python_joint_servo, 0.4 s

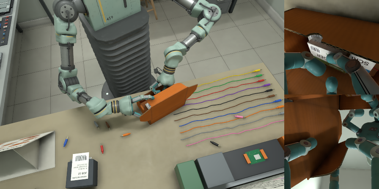R joints 21 28 -20 98 116 -61 -104, 530 -78 156, 37 92 -13, -77 38 51, 58, tips 0 -38 147, 31 18 146, -29 24 146. L joints 69 33 -95 111 66 -59 46, 486 13 56, 30 -47 -83, -44 70 -56, 10, tips 0 -2 145, 16 -10 108, -16 -9 108. Torso joints 401. Base. Camera 875 -270 944, -45 20 -87, 51 86 -7
right.servo_j([0.363, 0.492, -0.340, 1.704, 2.020, -1.060, -1.816])
right.gripper.move(0.058)
right.move_thumb(0.000, -0.038, 0.147)
right.move_index(0.031, 0.018, 0.146)
right.move_middle(-0.029, 0.024, 0.146)
left.servo_j([1.197, 0.573, -1.655, 1.931, 1.158, -1.030, 0.796])
left.gripper.move(0.010)
left.move_thumb(0.000, -0.002, 0.145)
left.move_index(0.016, -0.010, 0.108)
left.move_middle(-0.016, -0.009, 0.108)
torso.move(0.401)
base.move(0.000, 0.000, 0.000)

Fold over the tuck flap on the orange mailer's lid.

right.servo_j([0.377, 0.493, -0.382, 1.653, 2.039, -1.033, -1.661])
right.gripper.move(0.056)
right.move_thumb(0.000, -0.040, 0.147)
right.move_index(0.028, 0.016, 0.146)
right.move_middle(-0.025, 0.017, 0.145)
left.servo_j([1.183, 0.565, -1.667, 1.908, 1.159, -1.025, 0.784])
left.gripper.move(0.031)
left.move_thumb(0.000, 0.033, 0.157)
